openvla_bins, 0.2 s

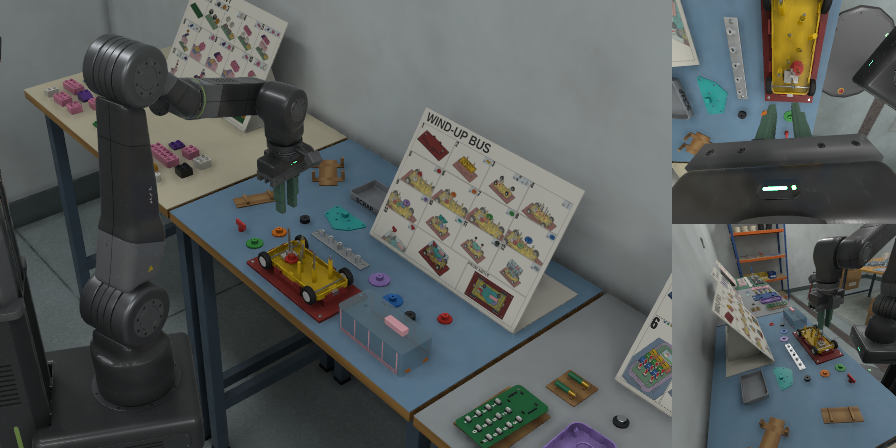R -100 -41 1886, 0 82 58, -69 42 -60, 21. Base. Camera 1980, 0 -82 -57

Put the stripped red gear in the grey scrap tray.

134 148 110 127 125 127 48 128 128 128
